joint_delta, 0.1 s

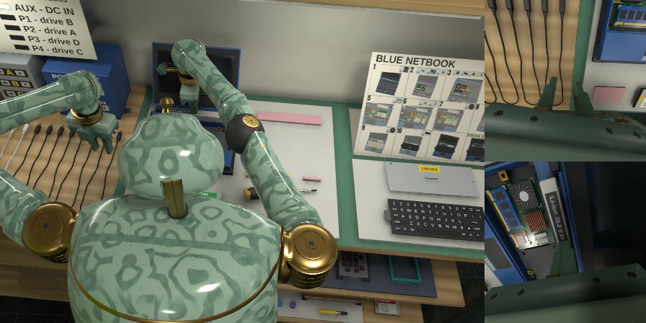R joints 105 -22 -73 19 114 -118 -10, 628 65 910, 1 0 -100, 100 0 1, 0. L joints 118 65 -89 127 143 -119 92, 422 272 957, 2 -1 -100, -18 -98 1, 29. Torso joints 206. Base. Camera -246 -124 1842, 60 3 -80, 8 -100 3

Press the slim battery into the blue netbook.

R493502498506495506500500 L500500500500500500500500 B500500500
